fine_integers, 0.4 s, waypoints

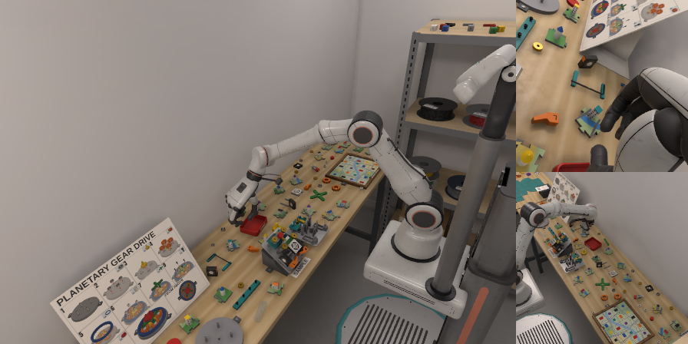R 670 263 91, 2 -2 -100, 28 96 -1, 10, tips 24 44 155, 25 89 157, 9 62 105, -14 57 94, -31 56 85. Base. Camera -60 1024 1004, 54 -65 -54, -80 -60 -8
67026,26348,9142,4420,30828,-268,989,2424,4423,15494,2519,8885,15708,876,6199,10538,-1379,5744,9379,-3062,5555,8458,0,0,0

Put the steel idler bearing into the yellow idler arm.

76753,38013,3763,5339,29256,-248,970,2432,4454,15495,2511,8893,15704,919,6202,10554,-1382,5748,9397,-3038,5555,8460,-10,1,-1
